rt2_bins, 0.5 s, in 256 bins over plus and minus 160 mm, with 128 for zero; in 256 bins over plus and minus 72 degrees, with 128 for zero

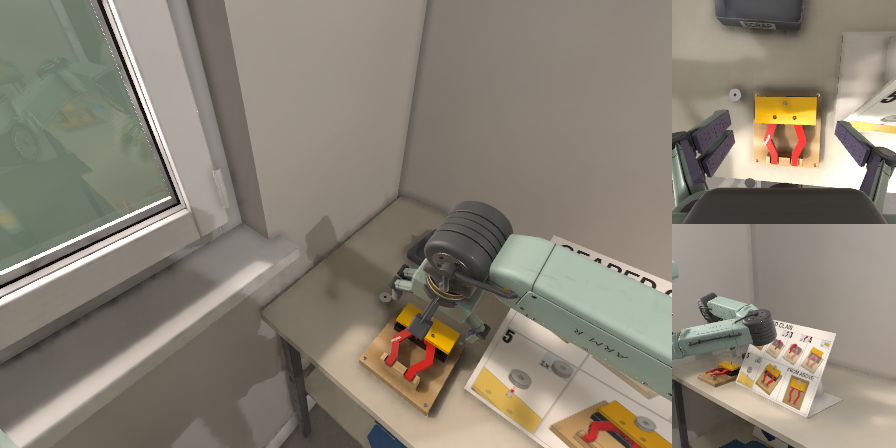R 589 36 114, 32 3 -95, -20 -97 -11, 120. Base. Camera 231 40 570, 68 36 -64, 47 -89 0

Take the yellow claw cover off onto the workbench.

0 133 129 116 127 141 128 0 128 128 128
